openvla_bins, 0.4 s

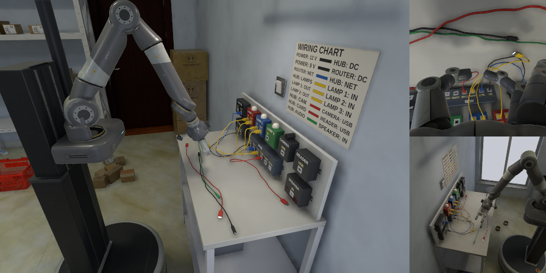R 13 64 1147, 37 72 58, -20 -55 81, 23, tips 0 -24 158, 30 123 158, 0 22 160, -30 125 157. Camera 671, -1 -89 -45

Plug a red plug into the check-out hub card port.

135 143 97 124 179 153 39 128 128 128 128 128 128 128 128 128 128 128 128
